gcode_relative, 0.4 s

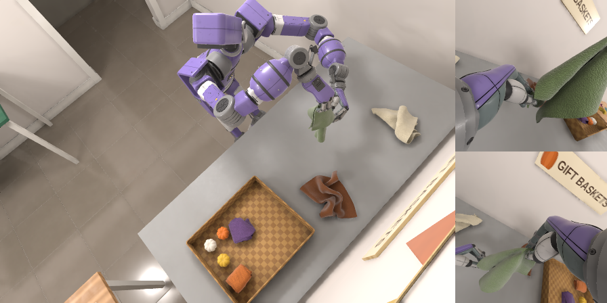R 585 -58 398, 7 3 -100, 98 -18 7, 2, tips 14 36 125, 20 53 126, 4 53 127, -13 47 122. L 588 26 183, -12 -91 -39, -99 14 0, 0, tips 14 -41 126, 19 -54 127, 4 -53 127, -12 -47 122. Base. Camera 817 -632 1311, -40 22 -89, 76 62 -19

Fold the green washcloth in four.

T1 G91 G1 X-1.1 Y-36.2 Z-25.3 A7.2 B1.8 C0.7 S0.0
T2 G91 G1 X0.4 Y19.6 Z50.9 A11.2 B-1.4 C1.6 S0.0
